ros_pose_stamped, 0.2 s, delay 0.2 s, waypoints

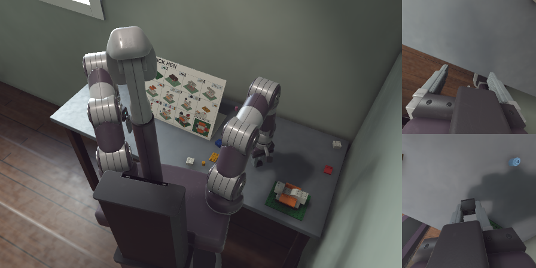R 379 -286 63, 0 0 -100, 56 -83 0, 30. L 393 359 99, 0 0 -100, 0 -100 0, 94. Base. Camera -538 -251 1252, 64 15 -75, 24 -97 0
right_pose: {position: {x: 0.3793, y: -0.2857, z: 0.0630}, orientation: {x: -0.956, y: -0.294, z: -0.002, w: 0.000}}
right_gripper: {position: 0.0304}
left_pose: {position: {x: 0.3926, y: 0.3593, z: 0.0994}, orientation: {x: 1.000, y: 0.000, z: -0.001, w: 0.001}}
left_gripper: {position: 0.0940}
base: {forward: 0.0000, left: 0.0000, turn_left: 0.000}

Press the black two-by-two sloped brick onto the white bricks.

right_pose: {position: {x: 0.3738, y: -0.2908, z: 0.0722}, orientation: {x: -0.978, y: -0.210, z: -0.001, w: -0.001}}
right_gripper: {position: 0.0207}
left_pose: {position: {x: 0.3925, y: 0.3587, z: 0.0997}, orientation: {x: 1.000, y: 0.000, z: -0.001, w: 0.000}}
